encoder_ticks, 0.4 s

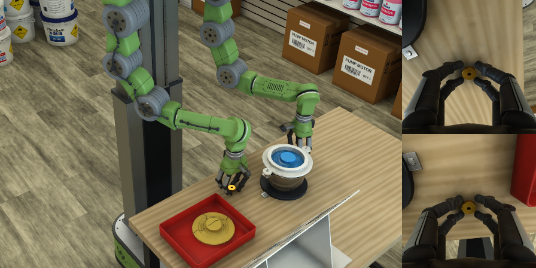R joints -26 -9 34 69 141 116 -95, 429 -29 855, 0 0 -100, -13 -99 0, 20, tips 18 -18 147, 18 18 147, -18 18 146, -18 -18 147. L joints 18 -4 17 85 138 122 98, 435 310 856, 0 0 -100, -92 38 0, 19, tips 18 17 147, 18 -18 147, -18 -18 147, -18 18 147. Torso joints 836. Base. Camera 1319 -942 2049, -60 52 -60, 64 77 2
1755,1947,2440,2830,3657,3366,964,20,18,-18,147,18,18,147,-18,18,146,-18,-18,147,2248,2006,2245,3014,3617,3435,3161,19,18,17,147,18,-18,147,-18,-18,147,-18,18,147,836,0,0,2048

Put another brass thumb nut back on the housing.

1755,1948,2439,2829,3658,3365,963,2,18,-9,147,18,8,147,-18,10,146,-18,-9,147,2248,2006,2245,3014,3617,3435,3161,1,18,7,147,18,-9,147,-18,-9,147,-18,9,147,836,0,0,2048
